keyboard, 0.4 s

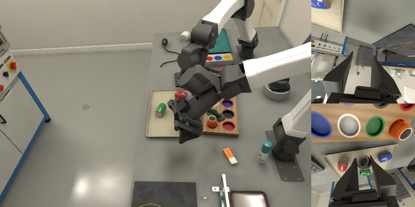R 107 632 662, -26 95 -17, 10 -15 -98, 35. L 20 591 449, -70 70 -13, 20 1 -98, 51. Camera 707, -7 70 71, 99 10 0

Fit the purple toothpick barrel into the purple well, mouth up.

R> d58 r8 k3 e11 l30 x10
